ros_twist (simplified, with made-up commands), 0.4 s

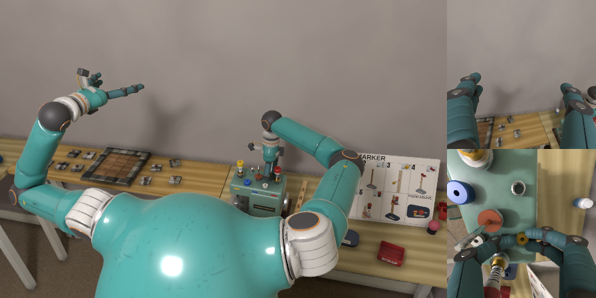R 570 -101 159, -1 -1 -100, 100 -7 0, 11, tips 0 -16 129, 12 13 131, -12 12 131. L 416 342 567, 98 -17 -7, -17 -99 -2, 126, tips 0 75 145, 12 -74 147, -12 -74 147. Base. Camera -401 -199 985, 78 22 -59, 24 -97 -4

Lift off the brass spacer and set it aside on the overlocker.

right_twist: {linear: {x: 0.000, y: 0.000, z: 0.000}, angular: {x: 0.00, y: 0.00, z: 0.02}}
right_gripper: {position: 0.025}
right_thumb: {thumb_x: 0.000, thumb_y: -0.011, thumb_z: 0.000}
right_index: {index_x: 0.000, index_y: 0.019, index_z: -0.001}
right_middle: {middle_x: 0.000, middle_y: 0.019, middle_z: 0.000}
left_twist: {linear: {x: 0.000, y: 0.000, z: 0.000}, angular: {x: 0.00, y: 0.00, z: 0.00}}
left_gripper: {position: 0.126}
left_thumb: {thumb_x: 0.000, thumb_y: 0.000, thumb_z: 0.000}
left_index: {index_x: 0.000, index_y: 0.000, index_z: 0.000}
left_middle: {middle_x: 0.000, middle_y: 0.000, middle_z: 0.000}
cmd_vel: {linear: {x: 0.000, y: 0.000}, angular: {z: 0.000}}
